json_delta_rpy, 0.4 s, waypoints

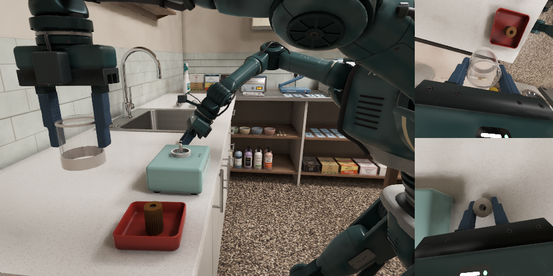R 588 -118 30, 58 17 -80, 29 -96 1, 31. L 594 329 198, -1 0 -100, -99 -11 1, 57. Camera 356 644 302, 17 -94 -29, -98 -18 -1

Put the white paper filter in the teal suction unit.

{"right": {"position": {"x": -1.6, "y": 3.9, "z": 26.6}, "rotation": {"roll": 0.0, "pitch": 0.0, "yaw": 0.3}, "grip": 0.00}, "left": {"position": {"x": -0.1, "y": 0.0, "z": 0.3}, "grip": 0.43}}
